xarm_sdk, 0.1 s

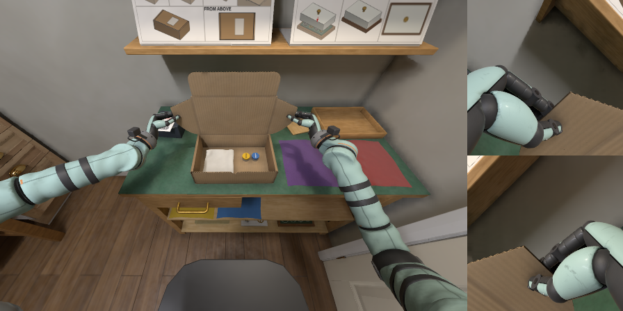R 600 -200 196, 49 87 0, 87 -49 1, 0, tips 12 33 104, 16 43 105, 4 44 106. L 598 198 196, 50 -87 1, -87 -50 0, 0, tips 12 -33 104, 18 -43 106, 4 -45 105. Base. Head 0 43. Camera 154 0 537, 62 0 -79, 0 -100 0
right.set_servo_cartesian([599.8, -199.6, 196.1, 103.6, -89.6, 137.3])
right.set_gripper_position(0)
right.move_thumb(12.4, 33.3, 103.9)
right.move_index(16.0, 43.0, 105.3)
right.move_middle(3.5, 44.4, 105.5)
left.set_servo_cartesian([598.3, 198.4, 195.6, -31.3, -89.5, 151.4])
left.set_gripper_position(0)
left.move_thumb(12.3, -33.4, 103.6)
left.move_index(18.0, -43.1, 105.7)
left.move_middle(3.6, -45.0, 104.9)
base.move(0.0, 0.0, 0.0)
head.move(-0.1, 43.0)

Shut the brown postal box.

right.set_servo_cartesian([594.2, -197.1, 195.6, 111.2, -89.6, 122.6])
right.move_thumb(16.0, 51.7, 96.1)
right.move_index(16.5, 29.0, 98.9)
right.move_middle(4.1, 38.0, 102.0)
left.set_servo_cartesian([592.6, 195.7, 195.9, -26.2, -89.5, 152.8])
left.move_thumb(14.7, -51.1, 95.7)
left.move_index(16.0, -27.5, 98.5)
left.move_middle(4.3, -40.1, 102.2)
base.move(-0.1, -0.1, 0.0)
head.move(-0.2, 43.0)
